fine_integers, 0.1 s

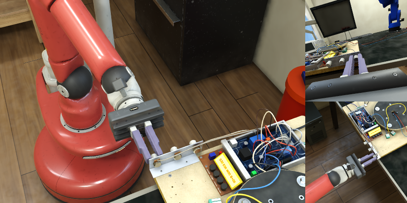R 571 65 61, 100 -3 0, -3 -100 0, 13. Camera 933 -82 655, -62 25 -75, 40 92 -2
57124,6479,6053,22035,-320,22139,1302

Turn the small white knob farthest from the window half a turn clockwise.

57091,6530,5980,22037,-308,22126,2702
